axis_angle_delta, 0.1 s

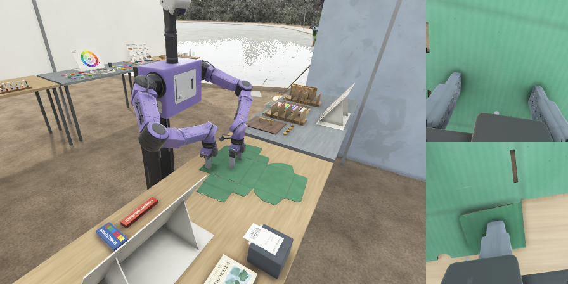R 335 -109 800, 1 0 -100, 1 -100 0, 0. L 441 10 795, 1 0 -100, 0 -100 0, 88. Base. Camera 833 -1007 1514, -41 77 -48, 88 48 3

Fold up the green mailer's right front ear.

right position: 0.5 -3.3 3.6; rotation: 0.20 0.67 -0.71 0.7
left position: 0.0 0.1 -0.9; rotation: -0.18 0.82 0.55 0.2; gripper: 9.0
base: 0.0 0.0 0.0
